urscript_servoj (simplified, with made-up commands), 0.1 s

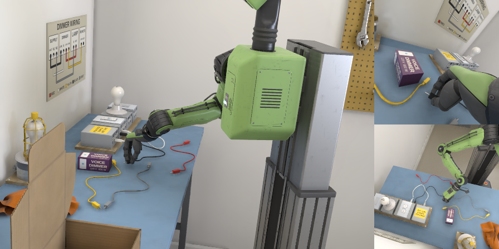R joints -28 52 126 -85 97, 344 -428 32, 13 -7 -99, 43 -89 13, 6, tips 14 35 124, 24 56 125, 5 57 125, -10 42 57. Torso joints 703. Base. Camera 522 1234 701, -21 -93 -30, -98 20 9
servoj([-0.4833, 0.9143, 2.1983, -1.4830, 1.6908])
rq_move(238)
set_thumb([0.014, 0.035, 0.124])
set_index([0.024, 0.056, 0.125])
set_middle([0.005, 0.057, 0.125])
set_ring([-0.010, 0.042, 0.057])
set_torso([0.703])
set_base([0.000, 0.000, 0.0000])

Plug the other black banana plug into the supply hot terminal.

servoj([-0.4620, 0.9910, 2.2584, -1.6640, 1.7918])
rq_move(255)
set_thumb([0.018, 0.060, 0.113])
set_index([0.021, 0.045, 0.120])
set_middle([0.005, 0.045, 0.119])
set_ring([-0.010, 0.042, 0.056])
set_base([0.000, 0.000, -0.0002])
